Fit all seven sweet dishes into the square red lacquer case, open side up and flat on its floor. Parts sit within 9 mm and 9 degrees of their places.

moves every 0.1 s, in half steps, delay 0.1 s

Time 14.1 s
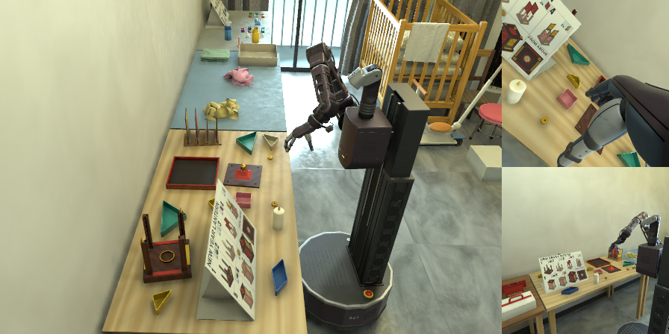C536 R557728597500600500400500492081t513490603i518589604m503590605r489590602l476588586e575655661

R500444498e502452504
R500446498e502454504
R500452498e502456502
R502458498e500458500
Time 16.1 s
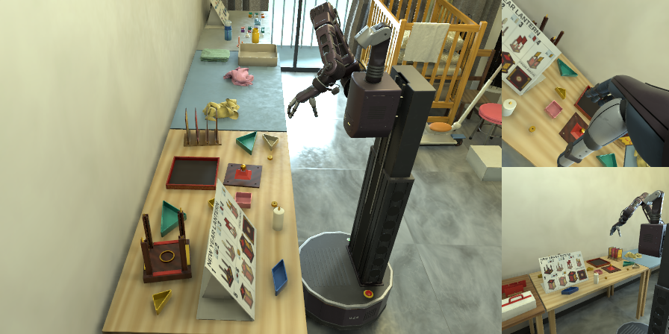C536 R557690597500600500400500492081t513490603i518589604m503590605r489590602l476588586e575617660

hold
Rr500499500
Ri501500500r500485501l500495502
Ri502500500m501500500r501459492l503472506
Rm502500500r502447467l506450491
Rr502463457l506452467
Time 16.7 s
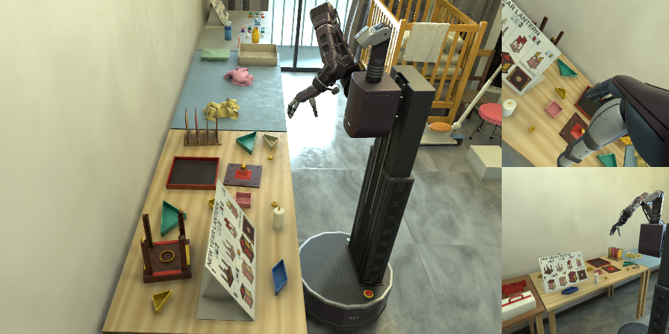C536 R557690597500600500400500492081t513490603i519589604m504590605r490572603l477579589e575617660

Rr501485466l501474462
Rl501495475
Rr500499494l501501490
R500500502t500504501i500495501m500495500r500500496l501500496
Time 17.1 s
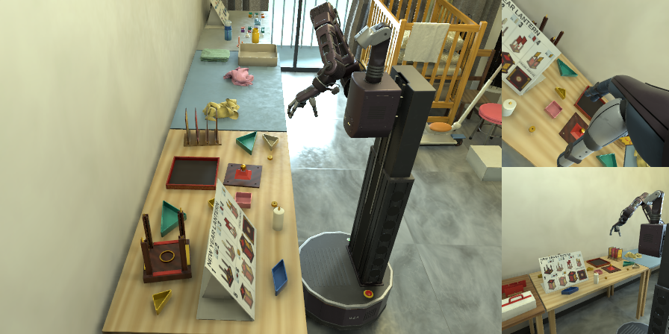C536 R557690597500600500400500492081t513489603i520589604m505590605r491534560l481532554e575617660

R497500522t500511501i500492501m500489500
R493500544
R493502540t500506500i500495500m500495500
Rt500503500m500498500
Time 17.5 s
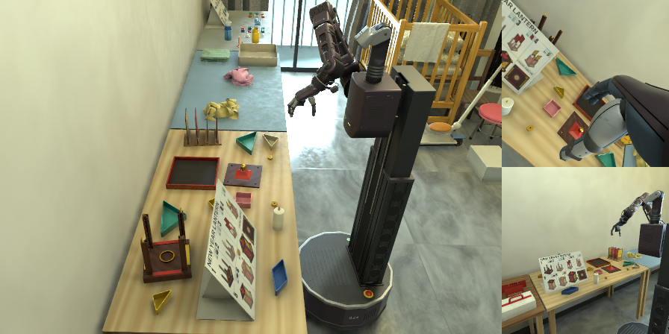C536 R556690601500600500400500492070t513498605i520581605m505580605r491534556l482532551e575617665

Rt500501500i500498500
hold
hold
hold
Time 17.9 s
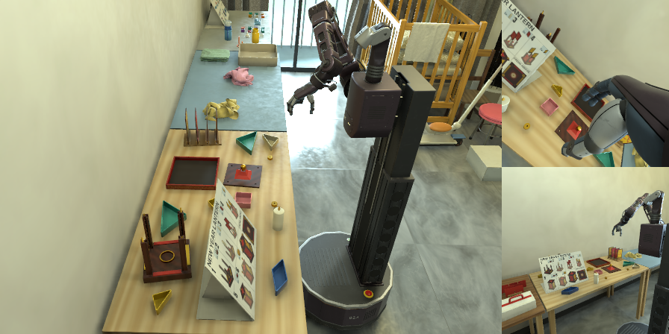C536 R555691604500600500400500492065t513501604i520579605m505579605r491534556l482532551e575617667

hold
B503502504
B508505512
B515509522
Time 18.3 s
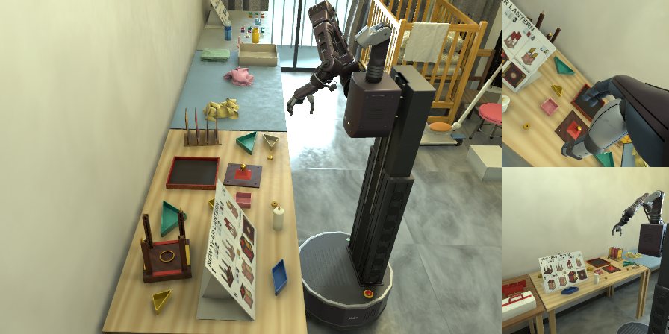C536 R555690603500600499400500492065t513501604i520579605m505579605r491534556l482532551e574617667

B522514532
R494502494 B527518540
B533522549
B537525556
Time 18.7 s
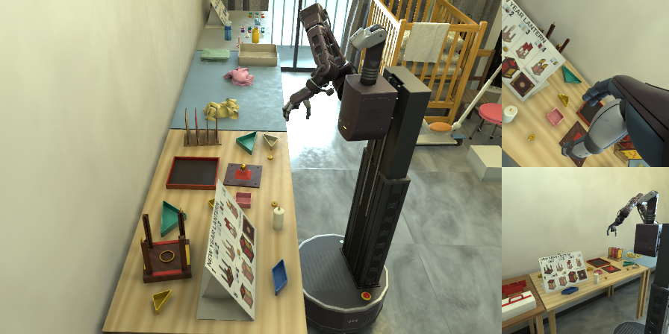C536 R550690590500600499401500483065t513501604i520579605m505579605r491534556l482532551e562617654

B541529562
B545532569
B548534574
B551536578
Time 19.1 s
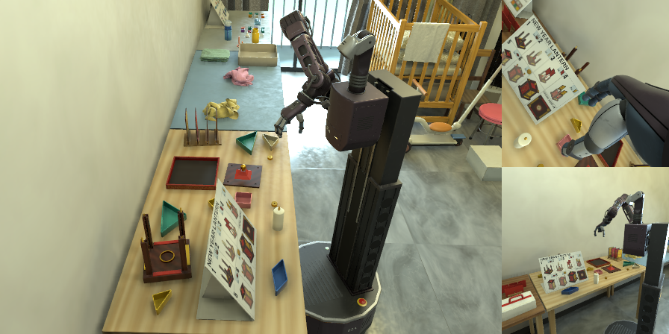C536 R541690561500600499406500465065t513501604i520579605m505579605r491534556l482532551e542617626

B552537580
B553538581
B553538582
B553538581
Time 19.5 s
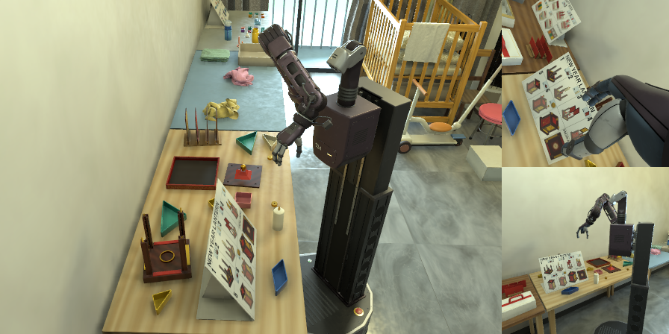C536 R538691521500600500417500444065t513501604i520579605m505579605r491534556l482532551e524617585

B552537579
B549535575
B547533572
B544531567
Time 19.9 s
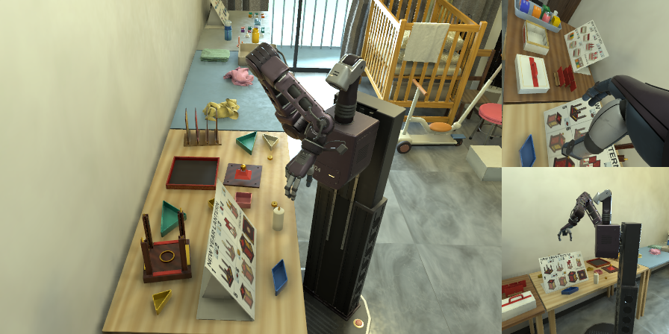C536 R545691482500600500433500426065t513501604i520579605m505579605r491534556l482532551e516617541

B539527560
B535524554
B530520545
B525516536
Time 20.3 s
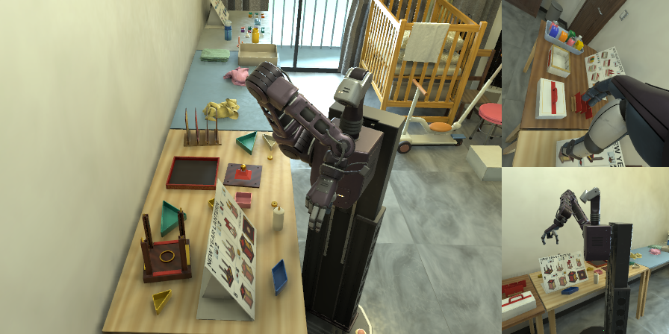C536 R557691453500600500448500415065t513501604i520579605m505579605r491534556l482532551e517617506

B519512528
B512508519
B506504510
hold
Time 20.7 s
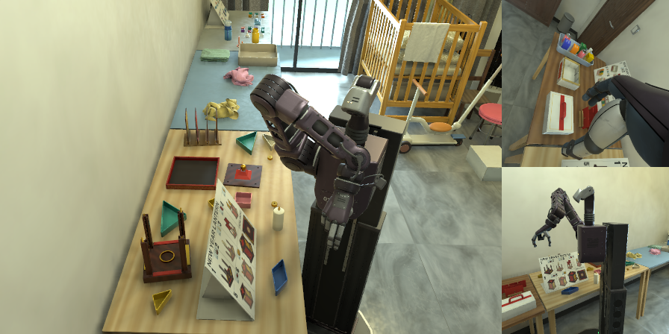C536 R565691440500600500456500410065t513501604i520579605m505579605r491534556l482532551e520617490

hold
hold
hold
hold
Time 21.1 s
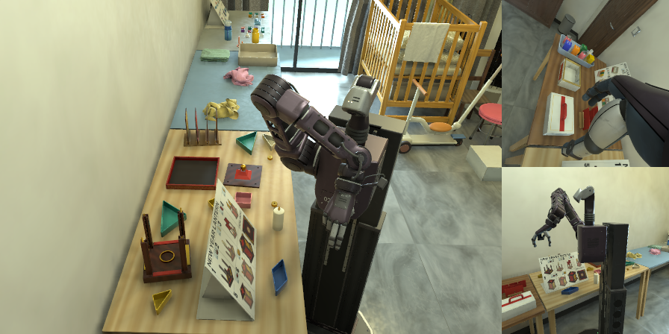C536 R565690441500600500456500410065t513501604i520579605m505579605r491534556l482532551e520617489

hold
hold
R480510499500504500500
R454522497500508500500
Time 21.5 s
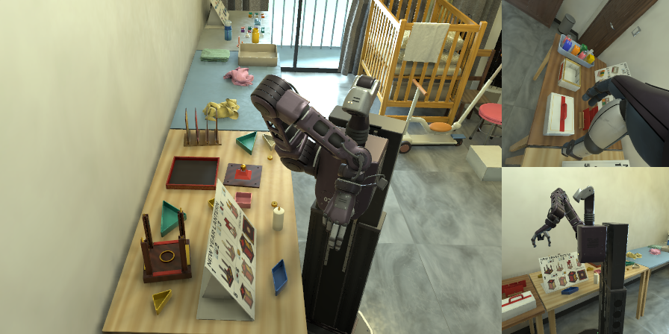C536 R565690440500600500456500410065t513501604i520579605m505579605r491534556l482532551e520617489

R426534496502512498500
R408538495502516498500
R396542497502520498500
R392542499502522498500e431534524
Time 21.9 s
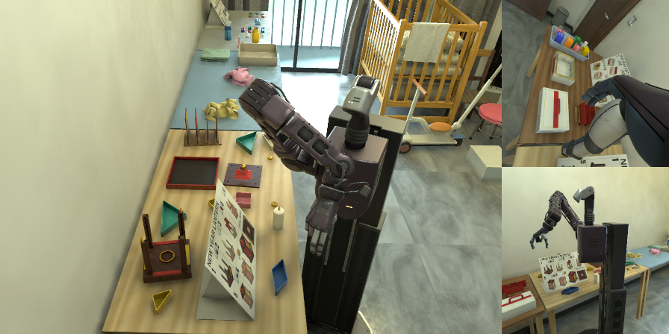C536 R552696440501600501449501414065t513501604i520579605m505579605r491534556l482532551e510621490

R390542501502524496500e431538530
R390540501502526496500
R388538503502528496500
R388536501502528496500
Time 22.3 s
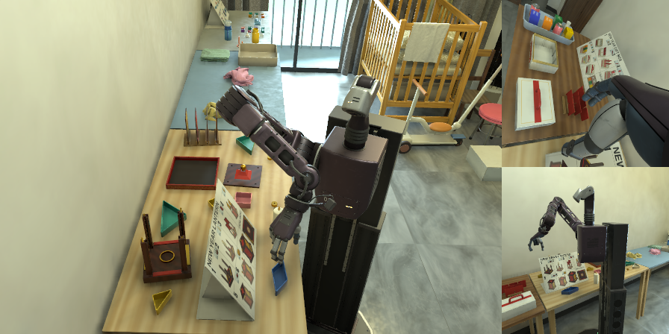C536 R530705440505600502436504423065t513501604i520579605m505579605r491534556l482532551e496629496

R388534501500530496500
R388534503500530498500e453544541
R386532503502532498500
R386530501502530498500e455558539
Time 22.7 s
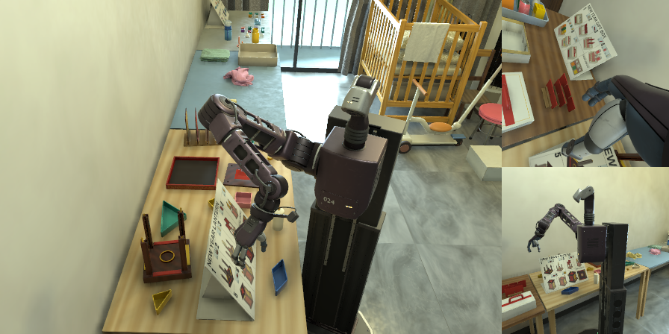C536 R507712440509600501422508438065t513501604i520579605m505579605r491534556l482532551e484639504

R386532503502532496500
R386536507500532498500
R390542513500530498500e469560531
R396546517500530498500e471562529
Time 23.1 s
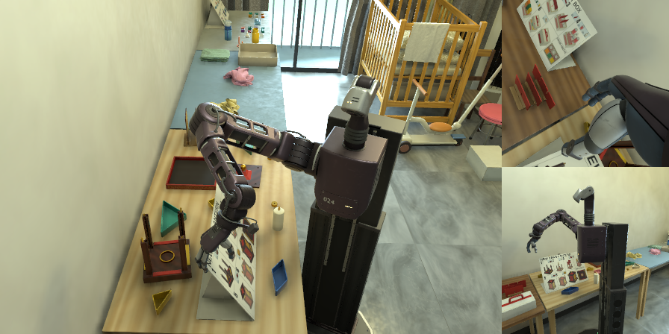C536 R483719441512599500411511456065t513501604i520579605m505579605r491534556l482532551e476650512

R403556525502530498500e473568529
R409562533502528500500e479564527
R417570538502528500500e483562527
R423576544502526500500e487560522
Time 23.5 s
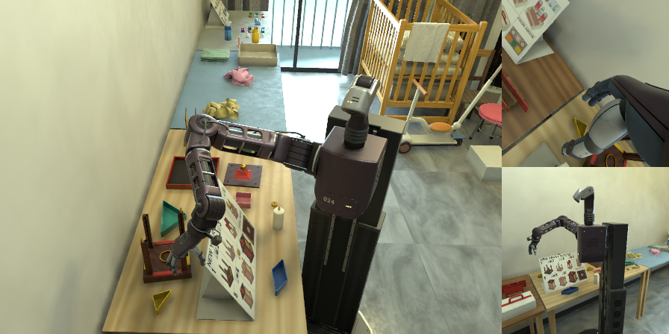C536 R463730446514599499404513475065t513501604i520579605m505579605r491534556l482532551e470663517

R431580546502524500500e489562524
R435584548504524500500e493558520
R441590550504522500500e494556516
R445594548502520502500e496554510
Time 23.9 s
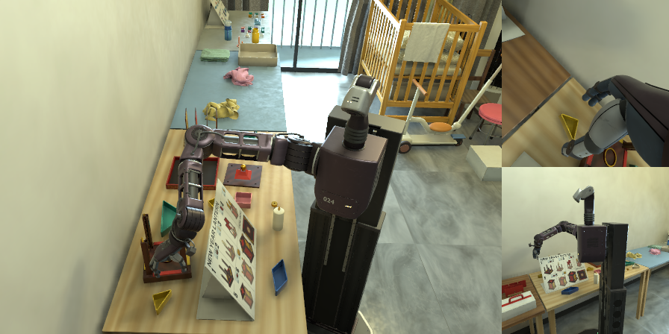C536 R448746455515599499401515492065t513501604i520579605m505579605r491534556l482532551e468675521

R451596545502514502500
R457600543
R465598537e502550492
R473596531500500502500e504552490
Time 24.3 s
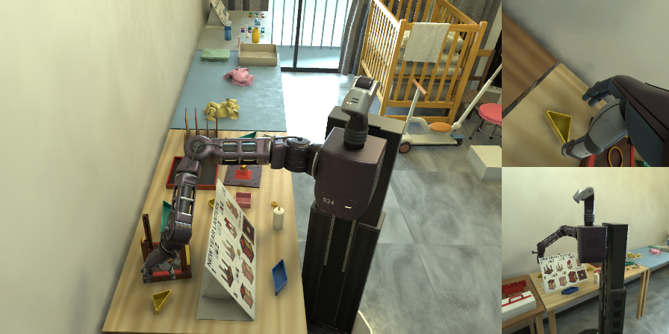C536 R437766464515599499401515502065t513501604i520579605m505579605r491534556l482532551e468685522

R483584523e503548480
R488568514
R494540506
hold
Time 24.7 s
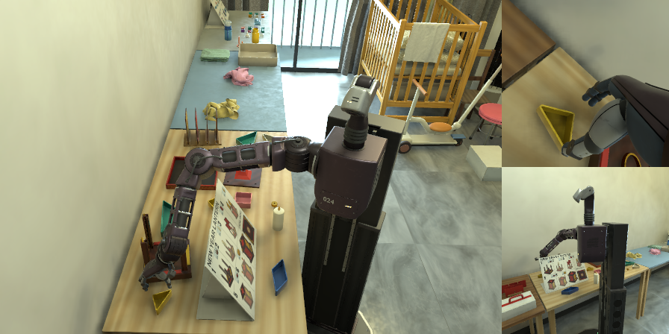C536 R433784469514599499401514502065t513501604i520579605m505579605r491534556l482532551e468694519

hold
hold
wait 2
R504496500
hold
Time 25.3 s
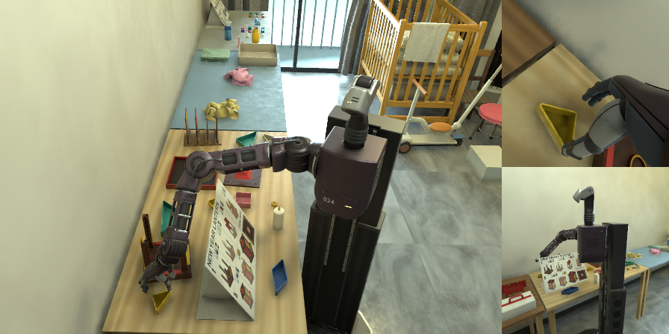C536 R432786470514599499401514502065t513501604i520579605m505579605r491534556l482532551e469695518

hold
hold
R504518486502498500500t500504500i500495500m500495500
R503536476t500510501r500500499l500500499
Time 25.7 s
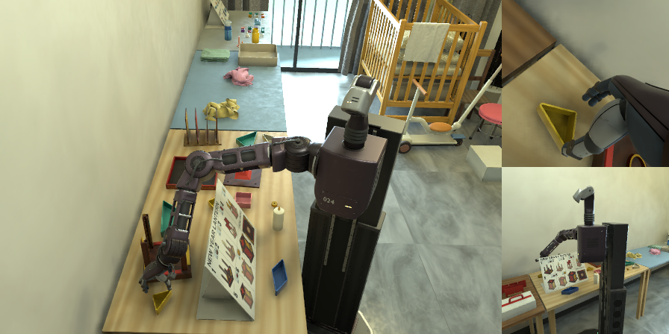C536 R433786470514599499401514502065t513501604i520578605m505579605r491534556l482532551e469695518

R503544478502498500500t500503500
R502538490t500513499i500494500m500494499r500500499
R502530500t500498500i501500500m500499500r500500501
R504520502i500501500m500501500r500500501
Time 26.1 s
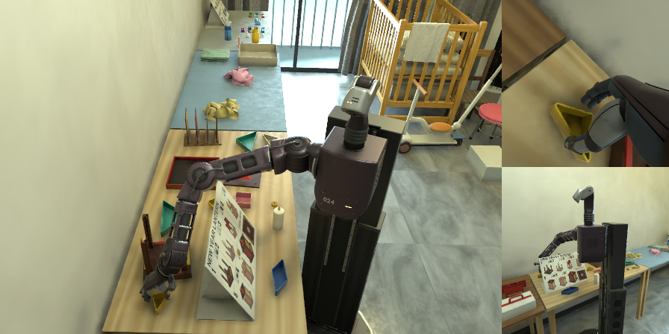C536 R433794466514599501401514501048t513511604i520572605m505572605r491534555l482532550e470700511

R502510502
Ri500501500
hold
hold
Rt500503499i500495500m500495500
